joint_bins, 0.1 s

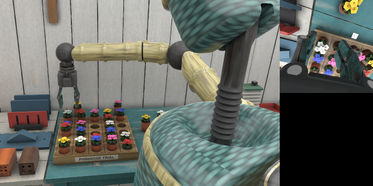R joints 107 22 74 75 108 86 -104, 881 -38 972, 0 0 -100, -43 -90 0, 56. Torso joints 545. Base. Camera -199 382 1475, 74 -56 -37, -59 -81 5

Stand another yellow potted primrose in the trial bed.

127 127 128 118 128 130 119 128 128 128 128 128
